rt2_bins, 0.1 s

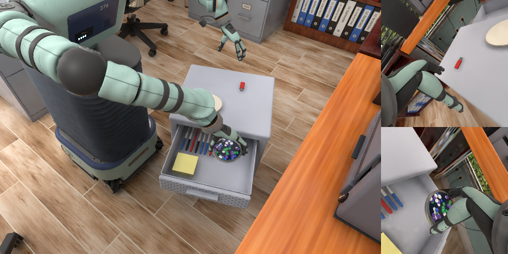R 679 12 607, -1 -9 -100, 85 53 -6, 81, tips 8 -1 105, 18 99 98, 3 99 100. L 459 383 664, -1 0 -100, -100 0 1, 81, tips 13 10 103, 18 -89 104, 3 -90 105. Camera 879 -423 1260, -39 52 -76, 79 61 0

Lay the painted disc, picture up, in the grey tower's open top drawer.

0 130 126 111 128 128 128 26 128 128 128 128 128 128 128 128 128 128 128 128 128 128 128 0 128 128 128 128 128 128 128 128 128
